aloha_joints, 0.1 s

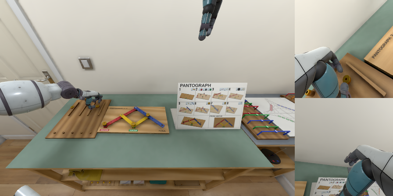R joints 137 29 -73 101 77 -105 74, 689 -14 528, 0 0 -100, 99 -11 0, 119, tips 21 -14 152, 30 130 154, 6 130 155. L joints 122 94 -115 106 70 -35 22, 605 612 26, 1 0 -100, -100 0 -1, 20, tips 24 -30 133, 25 -87 135, 9 -54 93. Torso joints 452. Base. Camera 210 30 570, 72 27 -63, 35 -94 0
[2.124, 1.637, -2.006, 1.846, 1.226, -0.619, 0.379, 0.17, 0.024, -0.030, 0.133, 0.025, -0.087, 0.135, 0.009, -0.054, 0.093, 2.399, 0.508, -1.279, 1.768, 1.345, -1.834, 1.286, 1.00, 0.021, -0.014, 0.152, 0.030, 0.130, 0.154, 0.006, 0.130, 0.155, 0.452, 0.000, 0.000, 0.000]

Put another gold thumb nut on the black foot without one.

[2.099, 1.625, -2.019, 1.849, 1.173, -0.595, 0.427, 0.15, 0.024, -0.032, 0.133, 0.025, -0.086, 0.134, 0.008, -0.054, 0.093, 2.400, 0.508, -1.279, 1.768, 1.345, -1.834, 1.287, 1.00, 0.021, -0.014, 0.152, 0.030, 0.130, 0.154, 0.006, 0.130, 0.155, 0.452, 0.000, 0.000, 0.000]
